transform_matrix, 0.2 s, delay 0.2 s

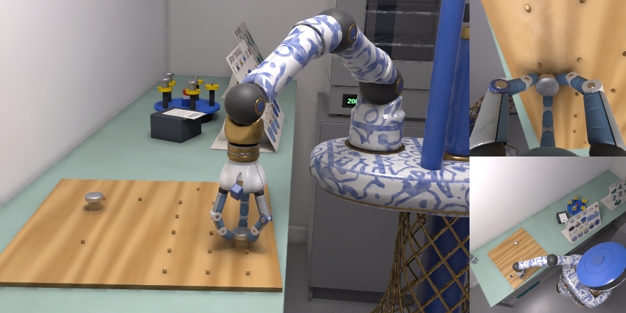R 362 529 42, 0 1 -100, 86 -50 -1, 35, tips 0 -27 147, 22 12 146, -21 13 147. Base. Camera 255 1533 530, 11 -94 -32, -99 -13 2
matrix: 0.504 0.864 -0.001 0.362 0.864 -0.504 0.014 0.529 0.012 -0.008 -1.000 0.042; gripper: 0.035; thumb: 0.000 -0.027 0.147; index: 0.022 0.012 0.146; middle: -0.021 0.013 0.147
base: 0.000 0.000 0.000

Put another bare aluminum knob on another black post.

matrix: 0.504 0.864 -0.001 0.362 0.864 -0.504 0.014 0.530 0.011 -0.008 -1.000 0.046; gripper: 0.019; thumb: 0.000 -0.016 0.143; index: 0.010 0.005 0.141; middle: -0.009 0.005 0.141
